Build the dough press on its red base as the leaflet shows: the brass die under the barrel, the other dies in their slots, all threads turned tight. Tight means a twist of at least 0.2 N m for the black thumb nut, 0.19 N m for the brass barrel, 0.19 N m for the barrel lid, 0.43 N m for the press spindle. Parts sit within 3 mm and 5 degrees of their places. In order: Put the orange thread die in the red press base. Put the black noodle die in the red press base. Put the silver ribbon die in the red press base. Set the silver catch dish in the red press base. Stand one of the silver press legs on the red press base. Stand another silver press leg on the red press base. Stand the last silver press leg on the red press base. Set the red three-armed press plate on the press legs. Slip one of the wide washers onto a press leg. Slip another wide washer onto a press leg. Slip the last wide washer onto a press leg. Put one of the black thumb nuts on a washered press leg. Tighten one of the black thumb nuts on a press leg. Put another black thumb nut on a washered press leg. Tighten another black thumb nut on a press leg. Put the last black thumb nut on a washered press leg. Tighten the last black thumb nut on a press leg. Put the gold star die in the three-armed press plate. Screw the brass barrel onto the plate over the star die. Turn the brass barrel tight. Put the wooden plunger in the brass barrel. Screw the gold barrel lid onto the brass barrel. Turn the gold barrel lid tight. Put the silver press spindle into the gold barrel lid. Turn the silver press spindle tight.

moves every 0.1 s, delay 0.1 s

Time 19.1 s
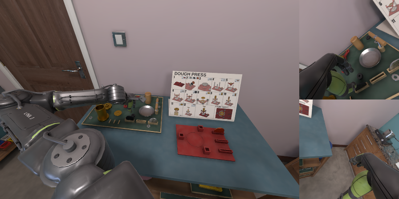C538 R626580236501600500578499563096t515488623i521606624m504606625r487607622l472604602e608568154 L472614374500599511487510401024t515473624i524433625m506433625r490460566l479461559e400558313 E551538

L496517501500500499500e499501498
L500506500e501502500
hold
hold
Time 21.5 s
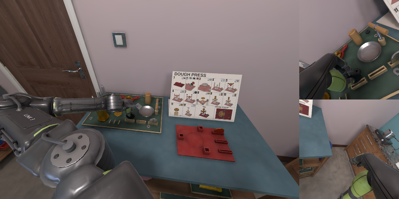C538 R626581236501600500578499563096t515488623i521606624m504606625r487607622l472604602e608568153 L472622374502599510488511401000t515460624i523447625m504447625r491460559l479460553e400560313 E551538

L550485486
L551491485i498514494m501510495r499499499l500499499
L552493484
L552495484
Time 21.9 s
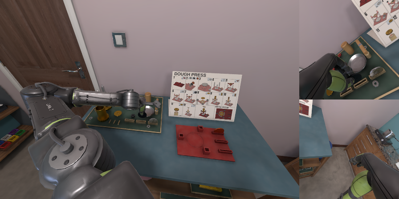C538 R625581236501600500578499563096t515488623i521606624m504606625r487607622l472604602e608568153 L493615368501599511488511401000t515460624i523446626m504447625r490460558l479459552e413559331 E551538

L552496484t503477490m501511494r500499499l500500499
L552498484
L552498484e566492526
L551499484r500498499e564492520
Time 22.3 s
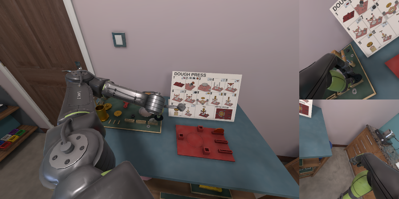C538 R625581236501600500578499563096t515488623i521606624m504606625r487607622l472604602e608568153 L516613361501599511488511401000t515460624i524447626m506447625r490459556l478458551e438556349 E551538

L551499484e564495513
L551500483e563499507
L551501483e560500502
L551501484e558499497
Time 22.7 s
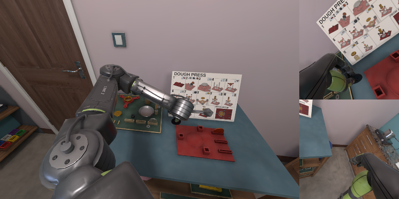C538 R625581236501600500578499563096t515488623i521606624m504606625r487607622l472604602e607568153 L538614354501599511488511401000t515460624i524447625m507447625r490457556l478458551e466554355 E551538

L551502484
L550503484501500499500
L550504484
L550504485e550505481
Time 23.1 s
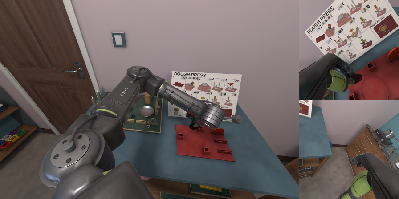C538 R625581236501600500578499563096t515488623i521606624m504606625r487607622l472604602e607568153 L561615347501599511488511401000t515460624i524447625m507447625r490457556l478458551e491555352 E551538

L550506485e547504478
L549508485e544507475
L546510486e541509473
L535512489
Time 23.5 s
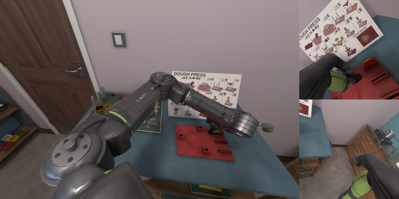C538 R625581236501600500578500563096t515488623i521606624m504606625r487607622l472604602e607568153 L584618341501599511488511401000t515460624i524447625m507447625r490457556l478458551e512557342 E551538

L522513493
L510508498
hold
hold
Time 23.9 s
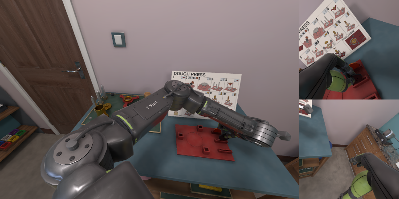C538 R625580236500600500578499563096t515488623i521606624m504606625r487607622l472604602e607568153 L595623337501599511488511401000t515460624i524447625m507447625r490457556l478458551e522561335 E551538

hold
hold
hold
hold
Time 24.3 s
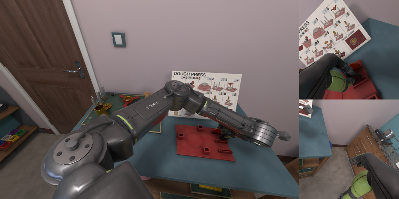C538 R625580236501600500578499563096t515488623i521606624m504606625r487607622l472604602e607568153 L595623337502599511488512401000t515460624i524447625m507447625r490457556l478458551e522561335 E551538

L498498501
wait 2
L499499500
hold
L498500501
L497501502
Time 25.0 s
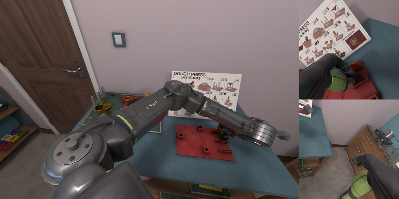C538 R625580236500600500578499563096t515488623i521606624m504606625r487607622l472604602e607568153 L595623338502599511488512401000t515460624i524447625m507447625r490457556l478458551e522561335 E551538

L497501502
L498502501
L499504500
L499507499
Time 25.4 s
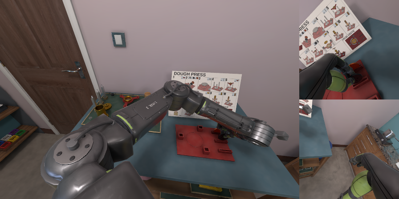C538 R625580236500600500578499563096t515488623i521606624m504606625r487607622l472604602e607568153 L595624338502599511488512401000t515460624i524447625m507447625r490457556l478458551e521561335 E551538

L499509500
L498510500
L498507500
hold
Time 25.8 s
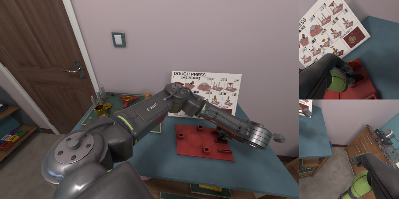C538 R625580236500600500578499563096t515488623i521606624m504606625r487607622l472604602e607568153 L595628338501599511488512401000t515460624i524447625m507447625r490457556l478458551e522564335 E551538

hold
hold
hold
Lt502488496i498507498m499506498
Lt500501500i500501500m500501500
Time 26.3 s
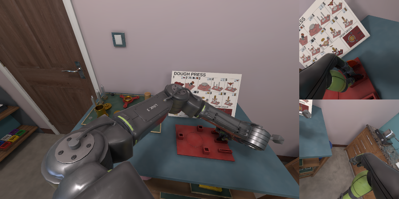C538 R625580236500600500578499563096t515488623i521606624m504606625r487607622l472604602e607568153 L595629338502599512488512401000t515460624i524447625m507447625r490457556l478458551e522564335 E551538

Lt500502500i500498500m500498500
L499498500t500504499i500494500m500496499
L499487500t500509500i501488500m500488500r500501502l500501501
L497474501t500511500i500488499m500488500r500503503l501502505
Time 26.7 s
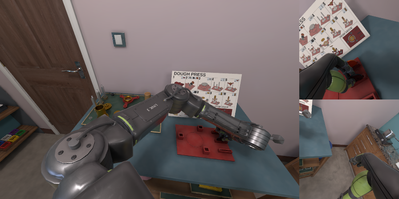C538 R625580236500600500578499563096t515488623i521606624m504606625r487607622l472604602e607568153 L595629338501599511488512401003t515463624i524445626m507445625r490457556l478458551e522564335 E551538

L486470505500499499500t500507500m500492500r500502506l500501504e487482512
L473472509499500498500t500503500i499497500r500501504l501502504e476482520
L460476514499500496500l500501504e462486528
L453479517499500494500r500500502l501501504e452489529
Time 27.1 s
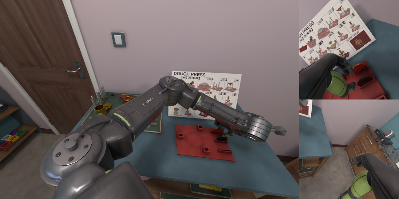C538 R625581236500600500578499563096t515488623i521606624m504606625r487607622l472604602e607568153 L589618340503599511488511401024t515473624i524433625m507434625r490460561l478460555e515558340 E551538

L449483518499500494500r500500502e447490526
L448484518499500493500r500500502
L448487517498500493500r500500502
L448487518499500493500r500500502l500500501
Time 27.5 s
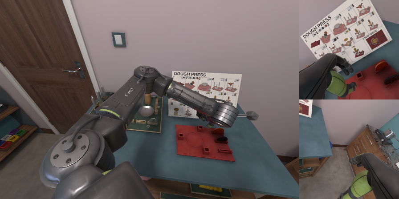C538 R625580236500600500578500563096t515488623i521606624m504606625r487607622l472604602e607568153 L569610347513599510489511401024t515473624i523433626m507434625r490460563l479461559e492553352 E551538

L447491518499500493500r500500502e433499506
L448492518499500493500e429499500
L447493518499500493500e427502492
L447495518498500493500
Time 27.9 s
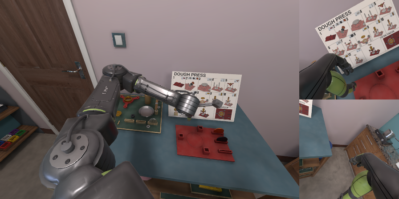C538 R625581236501600500578499563096t515488623i521606624m504606625r487607622l472604602e607568153 L547606355525597509491511401024t515473624i523433626m507434625r490460566l479461560e462553355 E551538

L447497518499500492500
L447502518499500493500
L448507518499500493500
L450514517499500493500
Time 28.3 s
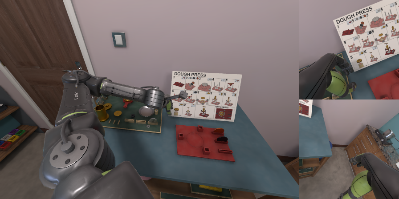C538 R625580236501600500578499563096t515488623i521606624m504606625r487607622l472604602e608568153 L524605363535593507491510401024t515473624i523433626m507434625r490460566l479461560e429556344 E551538

L457524514499500494500
L465533512499500494500
Re500501500 L478533507e486503484
L490528502500500498500
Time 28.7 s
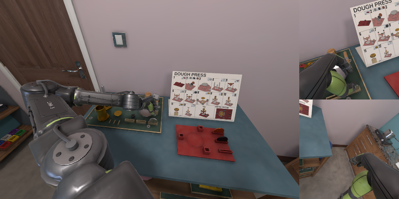C538 R626580236501600500578499563096t515488623i521606624m504606625r487607622l472604602e608568153 L506615370544589505492510401024t515473624i523433626m507434625r490460566l479461560e410557328 E551538

L498515501
L500505500
hold
hold
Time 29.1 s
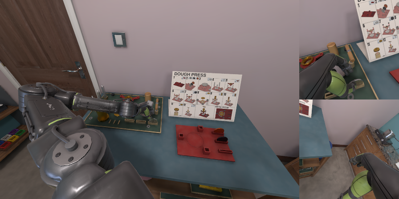C538 R625581236501600500578499563096t515488623i521606624m504606625r487607622l472604602e608568153 L503623371546589505492510401024t515473624i523433626m507434625r490460566l479461560e409558327 E551538

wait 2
L501499499
hold
L501499499
hold
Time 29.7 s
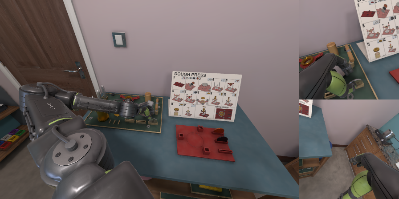C538 R625581236501600500578499563096t515488623i521606624m504606625r487607622l472604602e608568153 L503623371546589505492510401024t515473624i523433626m507434625r490460566l479461560e409558327 E551538

hold
hold
L499507500t500496500i500506500m500504500
L499515500
L499518499t500496500i500506499m500504500
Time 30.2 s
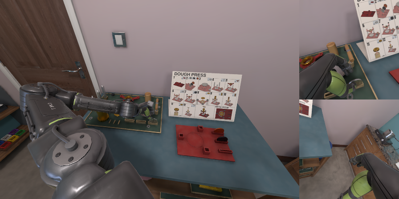C538 R625581236501600500578499563096t515488623i521606624m504606625r487607622l472604602e608568153 L504625371546589505492510401023t515472624i523435626m507434625r490460566l479461560e409558328 E551538

L500516499t500497500i500506499m500504500
L500509500t500497500i500505500m500504500
L500502499t500497500m500504500
Lt500496500i500504500m500505500
